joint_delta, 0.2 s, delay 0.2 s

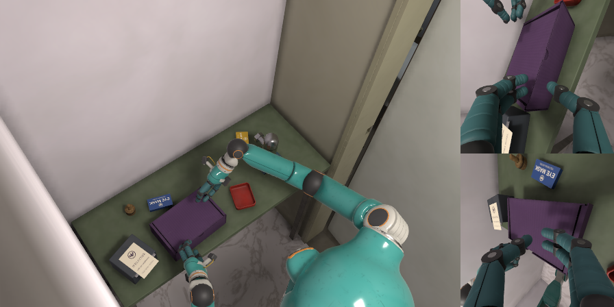R joints 63 24 -20 76 69 -85 126, 582 -19 137, 12 64 -76, 6 -77 -63, 14, tips 0 -17 146, 12 15 146, -12 15 147. L joints 19 36 -18 126 32 -58 42, 484 130 91, 70 -48 -53, -67 -20 -71, 30, tips 0 24 145, 12 -22 146, -12 -23 147. Torso joints 471. Base. Camera 13 509 1660, 34 -41 -85, -73 -68 3

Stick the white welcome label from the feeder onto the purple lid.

R500500500499500500499499t500500500i500500500m500500500 L419486519549293489509501t500499499i500500500m500500500 B500500500
